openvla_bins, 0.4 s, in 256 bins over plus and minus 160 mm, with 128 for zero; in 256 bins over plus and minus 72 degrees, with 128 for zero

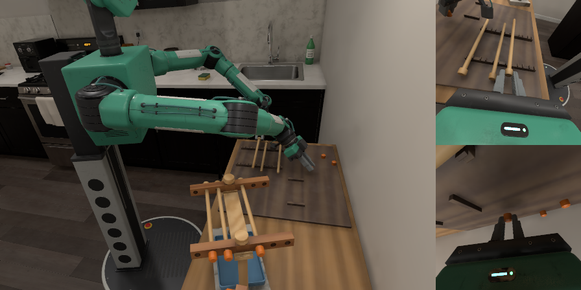R 373 86 1056, 65 76 6, 50 -48 73, 17. L 203 -35 1286, -17 89 -43, -97 -6 24, 17. Base. Camera 1504, -8 -86 -51

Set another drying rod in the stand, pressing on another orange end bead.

97 134 61 142 131 149 0 108 124 77 127 122 125 0 128 128 128
